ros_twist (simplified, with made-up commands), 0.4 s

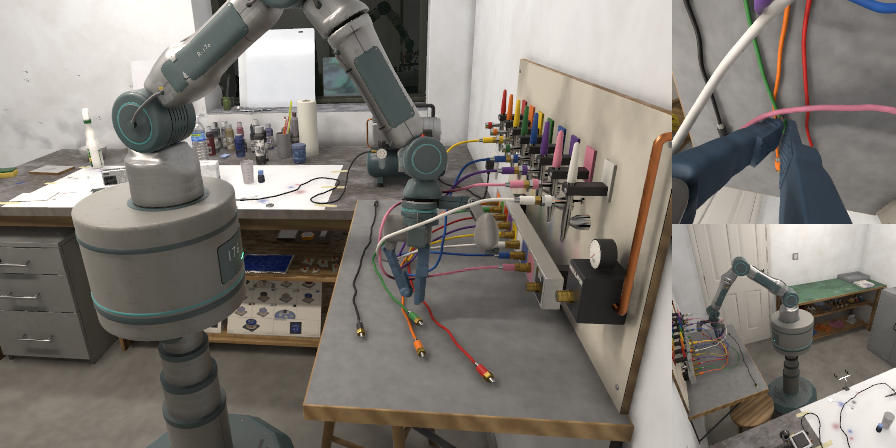R 566 -176 894, -4 -23 -97, 100 -9 -1, 3. Base. Camera 545 -966 1363, -14 91 -38, 99 13 -4

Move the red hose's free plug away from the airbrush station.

twist: {linear: {x: -0.011, y: 0.032, z: 0.013}, angular: {x: 0.00, y: -0.21, z: -0.68}}
gripper: {position: 0.007}
cmd_vel: {linear: {x: 0.000, y: 0.000}, angular: {z: 0.000}}
